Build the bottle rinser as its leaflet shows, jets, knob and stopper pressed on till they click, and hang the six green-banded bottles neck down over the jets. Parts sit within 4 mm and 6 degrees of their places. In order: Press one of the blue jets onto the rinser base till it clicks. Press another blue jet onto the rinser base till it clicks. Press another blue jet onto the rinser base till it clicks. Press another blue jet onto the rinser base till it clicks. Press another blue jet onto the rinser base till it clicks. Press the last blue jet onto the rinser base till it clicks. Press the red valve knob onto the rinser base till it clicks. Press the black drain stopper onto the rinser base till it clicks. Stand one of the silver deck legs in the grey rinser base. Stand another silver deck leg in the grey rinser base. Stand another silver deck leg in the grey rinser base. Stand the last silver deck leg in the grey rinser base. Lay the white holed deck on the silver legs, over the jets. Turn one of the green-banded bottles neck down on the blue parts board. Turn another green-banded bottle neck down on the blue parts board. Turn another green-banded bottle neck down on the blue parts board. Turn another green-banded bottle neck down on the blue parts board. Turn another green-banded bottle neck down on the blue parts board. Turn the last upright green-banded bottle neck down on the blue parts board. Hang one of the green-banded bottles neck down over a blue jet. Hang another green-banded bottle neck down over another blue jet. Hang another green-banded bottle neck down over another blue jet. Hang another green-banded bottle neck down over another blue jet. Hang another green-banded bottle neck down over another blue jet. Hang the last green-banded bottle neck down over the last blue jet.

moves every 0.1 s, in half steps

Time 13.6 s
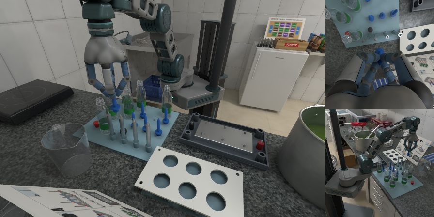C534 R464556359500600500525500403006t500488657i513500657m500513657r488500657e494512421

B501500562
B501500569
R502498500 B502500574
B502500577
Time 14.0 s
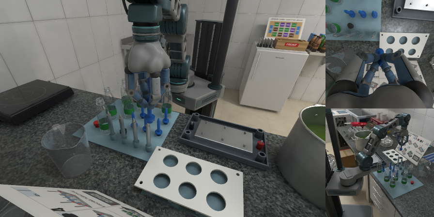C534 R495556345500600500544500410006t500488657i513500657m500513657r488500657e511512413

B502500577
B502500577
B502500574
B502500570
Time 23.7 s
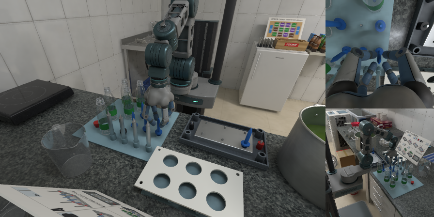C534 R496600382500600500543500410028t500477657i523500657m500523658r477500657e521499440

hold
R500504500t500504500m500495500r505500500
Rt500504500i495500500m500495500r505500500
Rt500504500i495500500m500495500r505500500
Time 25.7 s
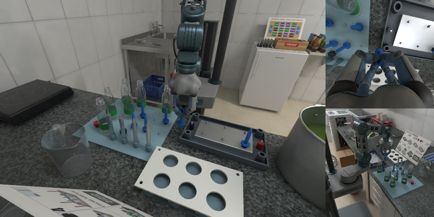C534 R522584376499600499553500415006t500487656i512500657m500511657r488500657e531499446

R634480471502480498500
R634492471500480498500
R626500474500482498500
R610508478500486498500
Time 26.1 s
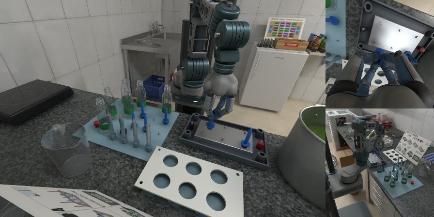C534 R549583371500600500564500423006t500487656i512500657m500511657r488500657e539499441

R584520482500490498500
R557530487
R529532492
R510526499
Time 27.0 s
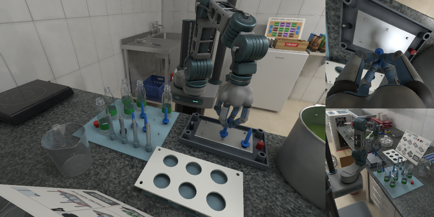C534 R560590368500600500566500425006t500487656i512500657m500511657r488500657e544500434

R500502502496500500500
R500506504492500497500
R501508506492500497500
R498508502494500497500
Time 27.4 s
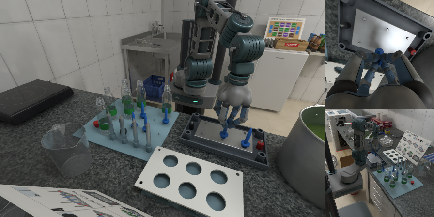C534 R560592369502600496566496425006t500487656i512500657m500511657r488500657e544500437

R500510500
R500512500500500500500
R500512500
R500512500
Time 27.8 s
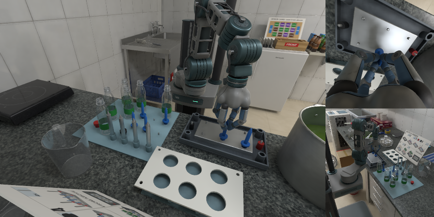C534 R560594369502600495566495425006t500487656i512500657m500511657r488500657e544500437

R500512500
R500512500
R500512502t500520488i467499475r534499474
R500516502
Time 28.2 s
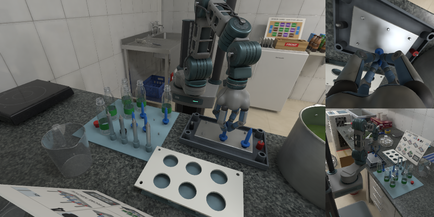C534 R560595369502600494566494425006t500487656i512500657m500511657r488500657e544500436

R500522500
R500524500
R500500500t500521487
R500500502
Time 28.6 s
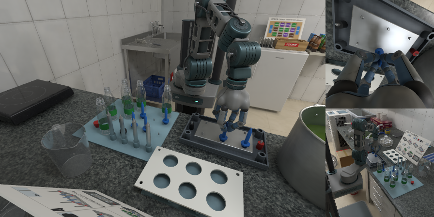C534 R560595368502600494566494425006t500487656i512500657m500511657r488500657e544500436

R500502502500500500500
hold
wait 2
R500500500
hold
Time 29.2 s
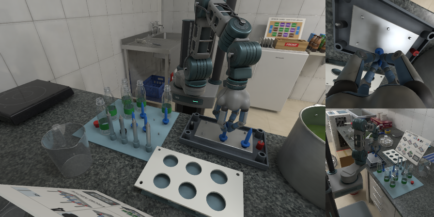C534 R560595368502600494566494425006t500487656i512500657m500511657r488500657e544500436

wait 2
Rt500516490i474500482m500474482r526500482
Rt500506497i491500495m500491495r510500495
Rt500499500i501500500m500501500r499500500
Rt500497500i503500500m500503500r497500500
Rt500496500i504500500m500504500r496500500
hold
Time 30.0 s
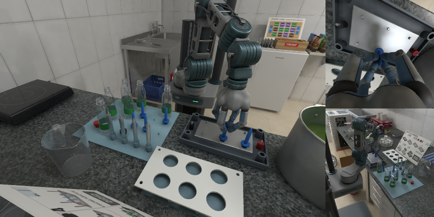C534 R560595368502600494566494425014t500483656i516500657m500515657r484500657e544500436

hold
Ri503500500m500504500r497500500
R500496500t500499501r497500500
R500484502t500498501i503500500m500503500
R497468504t500495501i505500500m500505500r495500500
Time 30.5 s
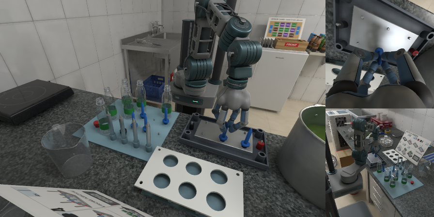C534 R560594368502600494566494425020t500481657i519500657m500519657r480500657e544500436

R485450508500502500500r496500500
R463440511500506500500
R424456517502510502500
R386482526504514501500
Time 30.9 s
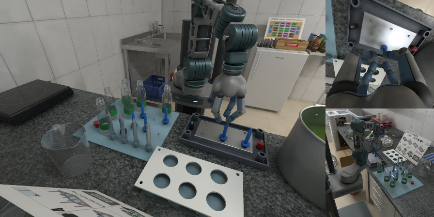C534 R552584371501600494563495423028t500477657i523500657m500523657r477500657e540499443

R367498531504516501500
R361500533504516501500
R363498533504516501500
R363498531504514501500
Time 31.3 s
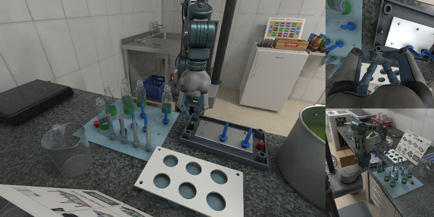C534 R523583377501600497554497416028t500477657i523500657m500523657r476500657e531499449

R361500531504516501500
R363500531504516501500
R375500530504518501500
R390502526502516502500
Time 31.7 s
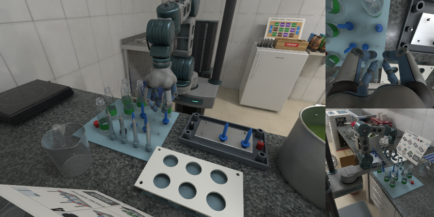C534 R495583384501600499544499410028t500477657i523500657m500523657r476500657e523499449

R418518520500514502500
R443534513500510500500
R472538505500506500500
R492530501
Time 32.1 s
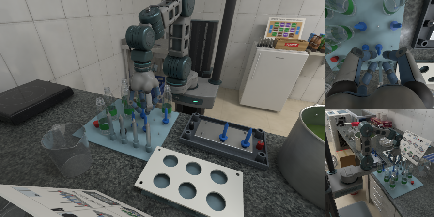C534 R482589387501600500537499407028t500477657i523500657m500523657r476500657e517499446

R502516500
R502506500500500502500
R500502500
hold
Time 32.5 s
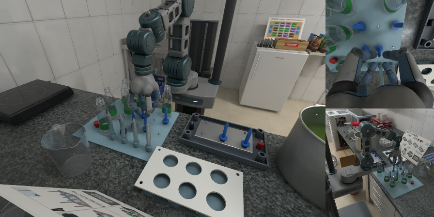C534 R482591387500600500537500407028t500477657i523500657m500523657r476500657e516499445

hold
R500512500
R498524500
R498534500
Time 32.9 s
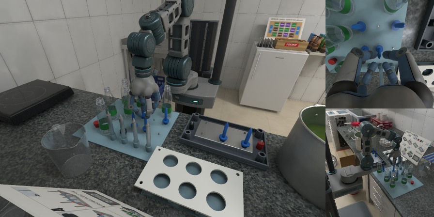C534 R482594387500600500537500407028t500477657i523500657m500523657r476500657e516499444

R498538500
R500534500
R500524500t500505500i496500500m500495500r505500500
R500512500
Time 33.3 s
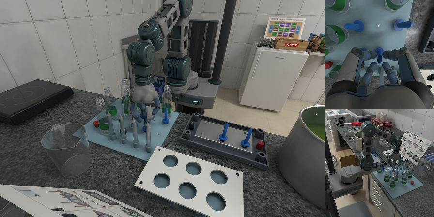C534 R482600387500600500537500407027t500478657i523500657m500523657r477500657e514500441

Rm500495500r505500500
Rt500505500i496500501m500495500r505500500
Rt500505500i496500501m500495500r505500500
Rt500505500i496500500m500495500r505500500
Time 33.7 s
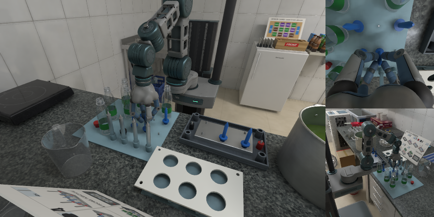C534 R482601387500600500537500407014t500484657i518500658m500517657r483500658e514500441

Rt500505500i495500500m500495500r505500500
Rt500500499i494500500m500499500r505500500
Rt500499500r501500500
Rt500506497i493500496m500490495r508500495
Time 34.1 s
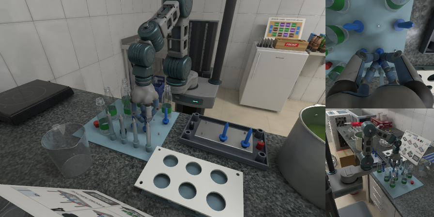C534 R482601387500600500537500407011t500485657i515500659m500515658r486500659e514500441

Rt500516492i480500487m500477487r522500486
Rt500523486i468500476m500466476r534500476
R500498500t500524485i466500474m500464474r535500474
R500486500i467500475m500465474
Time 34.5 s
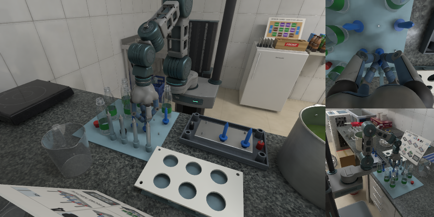C534 R482601387500600500537500407006t500488657i513500657m500513657r488500657e514500441

R502472500
R520460500500498500500
R546454496500496500500
R582462492500494500500
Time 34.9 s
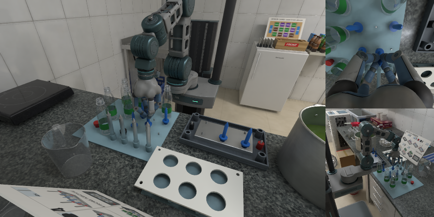C534 R486593387500600500538500407006t500488657i513500657m500513657r488500657e518499445

R610476491500490500500e555500523
R626482489502486500500e555502521
R631482488502484500500
R631482488500480498500
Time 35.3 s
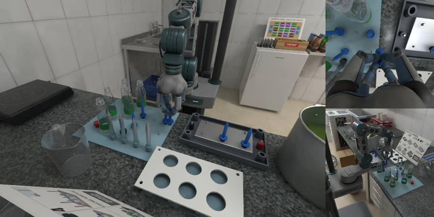C534 R511589385499600500546500411006t500488657i513500657m500513657r488500657e529500451

R634482490500480498500
R636484489502478498500
R635488487502478500500
R633492488500480500500
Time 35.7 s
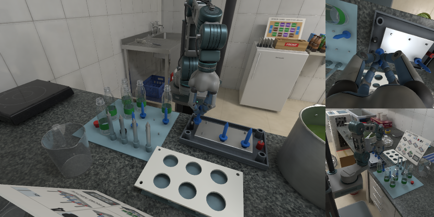C534 R539585382499600500559501419006t500488657i513500657m500513657r488500657e536500451

R634494490500480498500
R634496490500480498500
R630498488500482498500
R620498489500486498500
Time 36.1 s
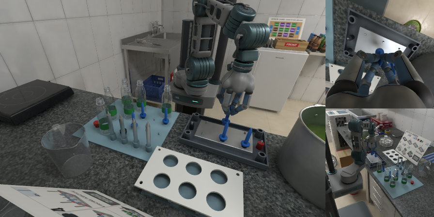C534 R567584380499600500570501428006t500488657i513500657m500513657r488500657e545499445

R606500491500490498500
R580512492498494498500i468501476m500465473
R554524493498496498500
R526528497
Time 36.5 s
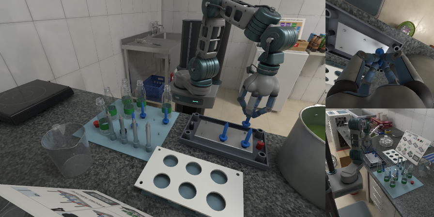C534 R585587378499600500573501432006t500488657i513500657m500513657r488500657e553500439

R508524499
R500516500
R498508500
hold
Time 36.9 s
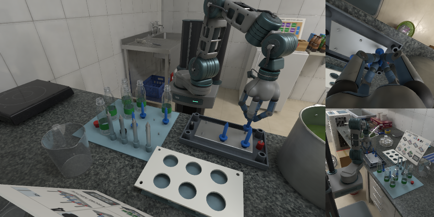C534 R586591378500600500574500432006t500488657i513500657m500513657r488500657e554500438

hold
hold
R500500502498500498500t500523485i468501477r534501475
R499504506490500497500
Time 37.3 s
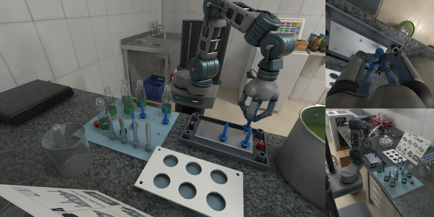C534 R586591378501600498574498432006t500488657i513500657m500513657r488500657e554500438

R499506506488500497500
R499508504
R500510500
R500512500
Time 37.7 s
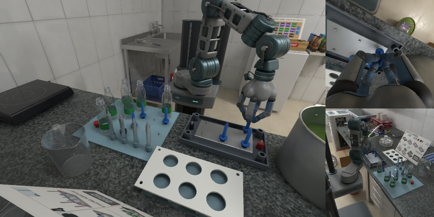C534 R586593379501600494574495433006t500488656i513500657m500513657r488500657e553499441

R500512500
R500512500
R500512500
R500512500
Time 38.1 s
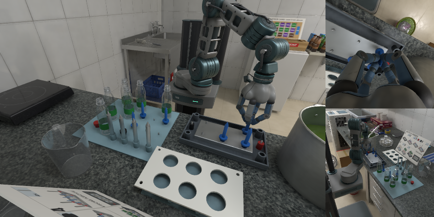C534 R586595379501600494574495433006t500488656i513500657m500513657r488500657e553500440

R498514500
R500518500i469501477m501464473r533501475
R498522502
R500500498500500500500i467500475m500465474r534500474
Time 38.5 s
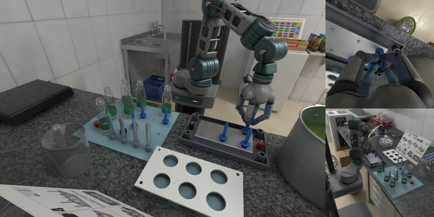C534 R586595378502600493574494433006t500488656i513500657m500513657r488500657e553499440

R500500500
hold
hold
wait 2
Rt500521487i470500478m500468477r531500477
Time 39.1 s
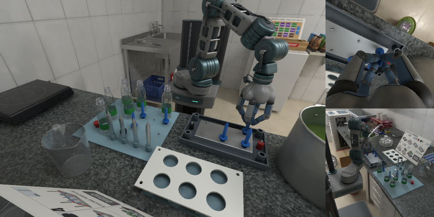C534 R586595378502600493573494432006t500488656i513500657m500513657r488500657e553500440

R500502504502500502500t500510495i486500492m500485492r515500492
Rt500499500i501500500m500501500r499500500
Rt500497500i503500500m500502500r498500500
R500502504500498500500t500496500i504500500m500504500r496500500
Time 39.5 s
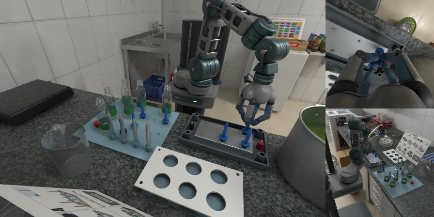C534 R586595378501600494573495432011t500486657i515500657m500516658r485500658e554500440

Rt500494500i506500500m500506499r494500499
Rm500506499r494500499
Rt500496501m500503500
Rr498500500
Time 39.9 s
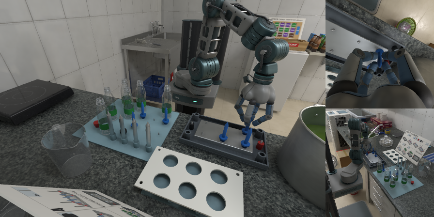C534 R586595379501600494574495433022t500480657i520500657m500521657r479500657e554500440

R500488500r500500501
R500472500t500497500i503500500m500503500r498500500
R490452501500502500500t500497500r498500500
R478438503500506500500r498500500
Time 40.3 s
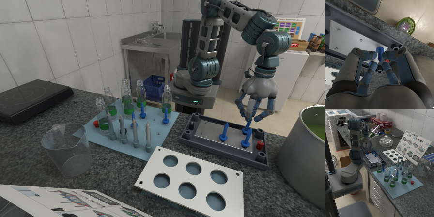C534 R585588379501600494573495432027t500477657i522500657m500523657r477500657e552499442

R442444507500518500500m500501500
R403462514502530500500
R373480516502540500500
R363488517504546500500
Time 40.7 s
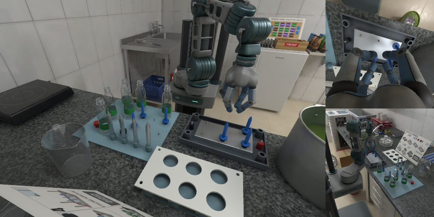C534 R564581382500600494556495417028t500477657i523500657m500524657r477500657e543500451

R363492515504550500500
R363494513504554500500
R360496511504556500500
R360498511504558500500
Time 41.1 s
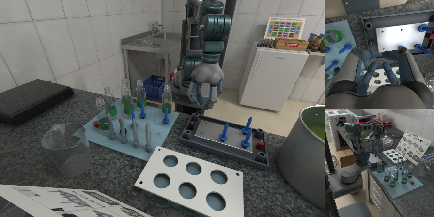C534 R535580384500600496520496402028t500477657i523500657m500524657r477500657e537501458

R363500515502558500500
R364502521502558502500
R367504533502558502500
R370506542504558500500
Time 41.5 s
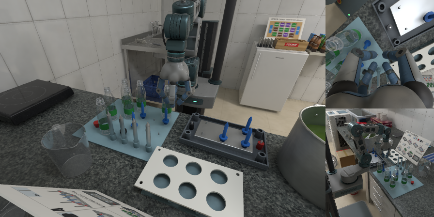C534 R507580390500600498478498403028t500477657i523500657m500524657r477500657e533501457

R378508559502556500500
R386510572502554500500
R401510579502548500500
R413510575502544500500e496500502
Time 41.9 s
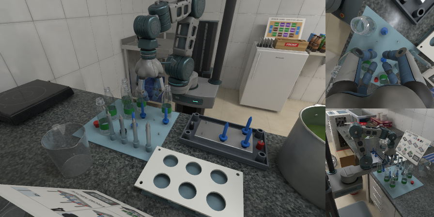C534 R484582405501600499444500417028t500477657i523500657m500524657r477500657e530501458

R435522558502534502500
R459538539502522502500
R478540519
R493532507500502502500
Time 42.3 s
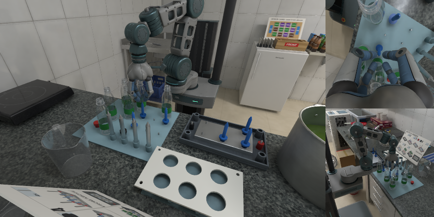C534 R476589412501600500433500426028t500477657i523500657m500524657r477500657e528501457

R500520502
R500510500
R500504498500500500500
hold
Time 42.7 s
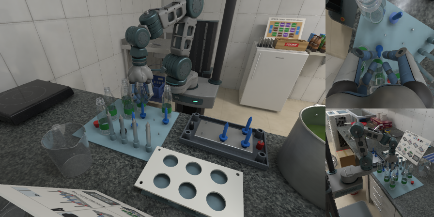C534 R476591412500600500433500426028t500477657i523500657m500524657r477500657e527500457

hold
hold
R500510502
R500522502
R498534500
